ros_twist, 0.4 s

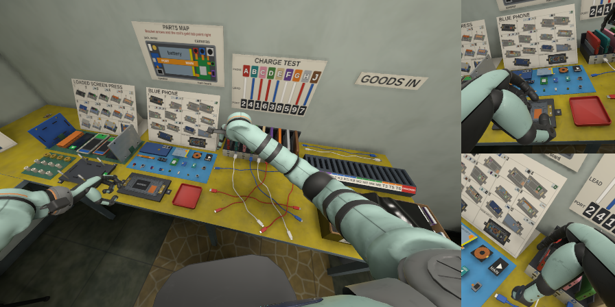R 586 -34 998, 10 37 -92, 98 -21 3, 45, tips 13 -1 103, 13 76 105, 5 36 63. L 375 290 1014, 2 -57 -82, -100 -4 0, 14, tips 14 -21 90, 14 -58 92, 5 -36 62. Base. Head -8 44. Camera 102 -9 1447, 67 -10 -74, -14 -99 1

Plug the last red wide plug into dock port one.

right_twist: {linear: {x: -0.008, y: -0.027, z: -0.213}, angular: {x: 0.28, y: -0.03, z: -0.02}}
right_gripper: {position: 0.021}
right_thumb: {thumb_x: 0.002, thumb_y: 0.036, thumb_z: -0.016}
right_index: {index_x: 0.001, index_y: -0.030, index_z: -0.014}
right_middle: {middle_x: 0.000, middle_y: 0.000, middle_z: 0.000}
left_twist: {linear: {x: 0.000, y: 0.000, z: 0.000}, angular: {x: 0.00, y: 0.00, z: 0.00}}
left_gripper: {position: 0.014}
left_thumb: {thumb_x: 0.000, thumb_y: 0.000, thumb_z: 0.000}
left_index: {index_x: 0.000, index_y: 0.000, index_z: 0.000}
left_middle: {middle_x: 0.000, middle_y: 0.000, middle_z: 0.000}
cmd_vel: {linear: {x: 0.000, y: 0.000}, angular: {z: 0.000}}
head: {pan: 0.00, tilt: 0.00}
